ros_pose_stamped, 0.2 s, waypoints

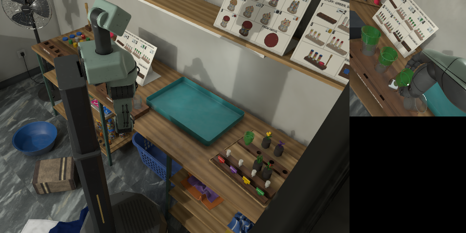R 216 547 145, 0 -1 -100, 71 70 0, 64, tips 19 15 149, 31 98 150, 9 99 150, -14 51 69. Base. Camera -116 -1086 1400, 28 68 -68, 93 -36 3
pose: {position: {x: 0.2156, y: 0.5466, z: 0.1449}, orientation: {x: 0.387, y: 0.922, z: -0.002, w: 0.003}}
gripper: {position: 0.0641}
thumb: {thumb_x: 0.0191, thumb_y: 0.0149, thumb_z: 0.1486}
index: {index_x: 0.0308, index_y: 0.0975, index_z: 0.1501}
middle: {middle_x: 0.0085, middle_y: 0.0986, middle_z: 0.1500}
ring: {ring_x: -0.0142, ring_y: 0.0508, ring_z: 0.0690}
base: {forward: 0.0000, left: 0.0000, turn_left: 0.000}

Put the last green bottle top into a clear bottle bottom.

pose: {position: {x: 0.2158, y: 0.5462, z: 0.1464}, orientation: {x: 0.387, y: 0.922, z: -0.002, w: 0.003}}
gripper: {position: 0.0667}
thumb: {thumb_x: 0.0191, thumb_y: 0.0134, thumb_z: 0.1486}
index: {index_x: 0.0311, index_y: 0.0988, index_z: 0.1501}
middle: {middle_x: 0.0085, middle_y: 0.0995, middle_z: 0.1500}
ring: {ring_x: -0.0131, ring_y: 0.0483, ring_z: 0.0772}
